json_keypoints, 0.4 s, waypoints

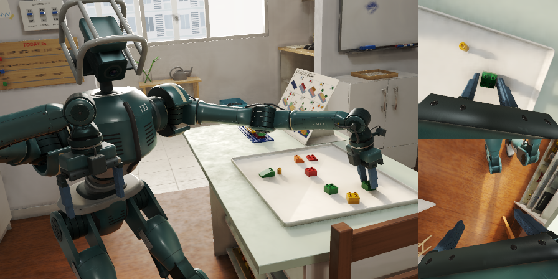R 343 -237 182, 0 0 -100, 0 100 0, 110. L 612 527 29, 12 21 -97, 88 -48 0, 40. Base. Camera 1091 -579 558, -70 65 -31, 69 72 -7
{"right": {"points": [342.6, -236.8, 301.8, 342.5, -301.8, 181.8, 342.6, -171.8, 181.8]}, "left": {"points": [598.1, 501.4, 145.6, 638.4, 512.3, 29.1, 585.7, 541.1, 29.1]}, "base": [0.0, 0.0, 0.000]}

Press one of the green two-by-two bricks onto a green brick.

{"right": {"points": [342.5, -236.9, 302.0, 342.5, -301.9, 182.0, 342.5, -171.9, 182.0]}, "left": {"points": [598.1, 501.6, 141.2, 638.5, 512.4, 24.7, 585.8, 541.3, 24.7]}, "base": [-0.1, 0.0, 0.000]}
